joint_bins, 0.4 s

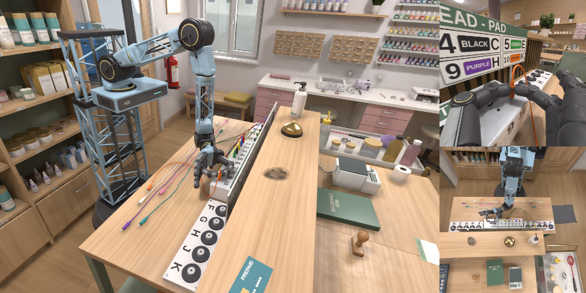R joints -10 63 -3 117 -132 86 -89, 780 -110 102, 77 -63 -3, -63 -77 0, 3, tips 0 -15 158, 30 95 176, 0 11 161, -30 95 176. Torso joints 591. Camera 1168 -727 682, -46 72 -52, 83 56 4

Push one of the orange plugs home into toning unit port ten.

128 130 128 126 128 128 129 0 128 128 128 128 128 128 128 128 128 128 128 128 128
